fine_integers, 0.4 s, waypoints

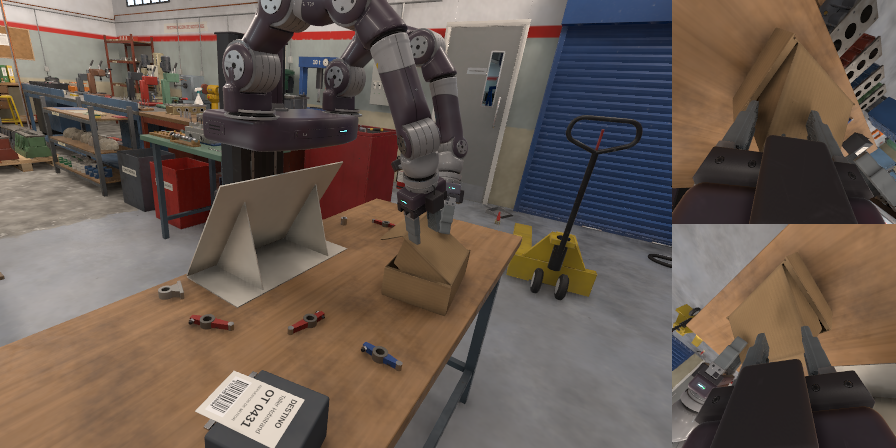R 490 -76 179, 5 39 -92, -35 -86 -38, 48. L 468 106 124, 14 -37 -92, 54 -75 38, 70. Base. Camera 740 -794 463, -52 77 -36, 81 58 7
48964,-7566,17899,-26950,5051,323,4837,46772,10599,12450,26113,8216,376,7005,0,0,0

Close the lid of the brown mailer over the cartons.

44398,-5007,19341,-27257,1483,445,1924,47583,11796,11868,26843,5817,828,9022,-15,-6,-3
